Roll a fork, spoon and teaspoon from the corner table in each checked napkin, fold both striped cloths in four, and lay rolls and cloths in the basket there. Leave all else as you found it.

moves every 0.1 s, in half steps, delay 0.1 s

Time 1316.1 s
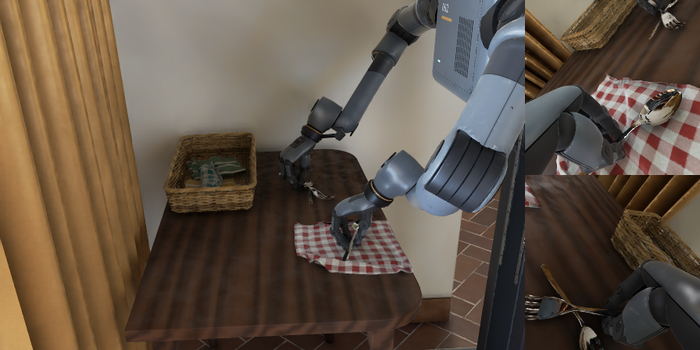C524 R518664597500600500409500460000t516540622i524549623m506544571r487540563e602563645 L545662516500600500589500454003t517463624i524444625m506443624r487448622e567581421

Rm500500497r500500497
Rm500500497r500500497
Ri499490496m500500497
Rm500500497r500501498
R500496500t502511496 L502498500500498498500
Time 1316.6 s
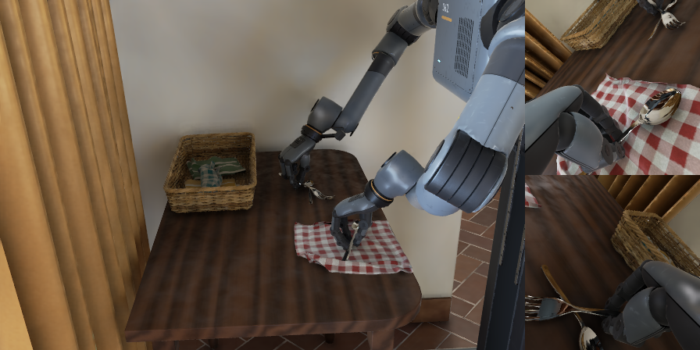C524 R518664597500600500409500460000t516540623i524549624m506544566r487540558e602563645 L545662516500600500589500454003t517463624i524444625m506443624r487448622e567581421

R500492500m500501498r500501499 L502496500500496498500
R500488500r500501499 L500494500
R500488498r500501499 L502494500502498500500
R500488498r500501499 L502494500502496502500r500503499
R500490500 L502494500500496500500
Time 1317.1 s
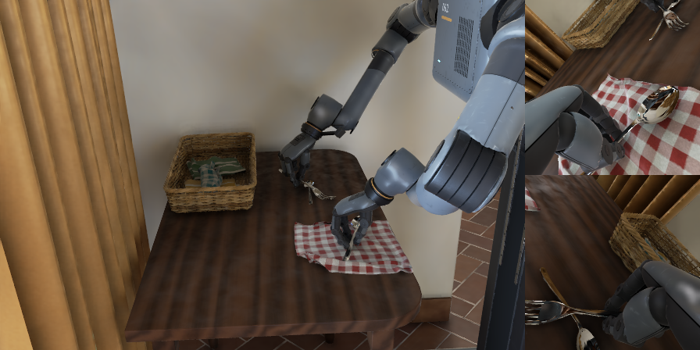C524 R518662597500600500409500460000t515540623i524549624m506545563r487542557e602562645 L545661516500600500590500456002t517463624i524444625m506443624r487448622e567581420

R500494500
hold
hold
hold
R507496507500506500500 L502498498500498500500
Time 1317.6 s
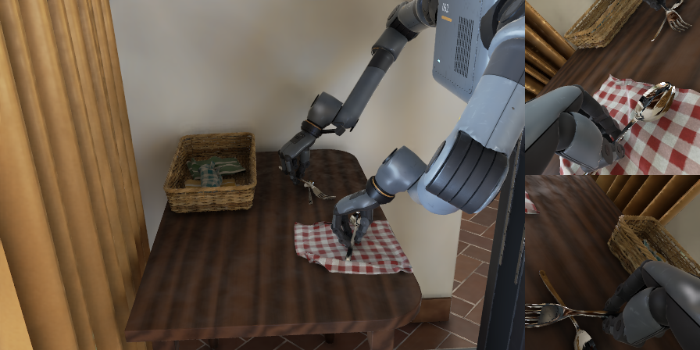C524 R518660597500600500409500460000t515540623i524549624m506545563r486543556e602561646 L545661516500600500591500458002t517462624i524444625m506443624r487449622e567581420

R512494515500514500500 L502496498500496500500
R516496516500518498500 L502494500500496502500
R516498514500518500500 L504496500500496502500
R515498510500516500500 L504496498500494500500
R515500510500516500500
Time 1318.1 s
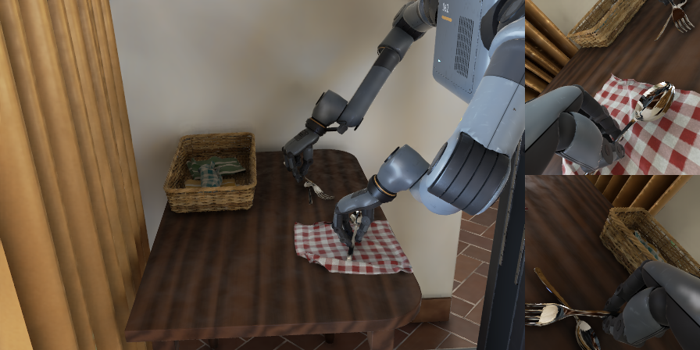C524 R521659600500600500404500471000t515540623i524549624m506545563r486543556e607561646 L546660516500600500592500461002t517462624i524444625m506443624r487449622e568582420

R515500510500518500500 L502498500500496500500
R517500508500518500500 L504498500500494500500
R517500508500516500500 L504498498500494500500
R517500508500516500500 L504498498500496500500
R517500508500518500500 L504500498500496500500
